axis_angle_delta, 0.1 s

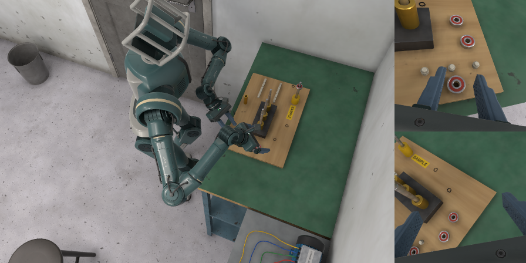R 452 -258 199, 63 30 -72, 44 -90 0, 110. L 339 -120 62, 57 -51 -65, -67 -74 -1, 39. Base. Camera 291 -1004 1601, -6 49 -87, 100 2 -6

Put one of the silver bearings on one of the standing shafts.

right position: 0.0 0.0 0.0
left position: 0.1 -0.1 -0.6; rotation: -0.90 -0.41 -0.14 0.1
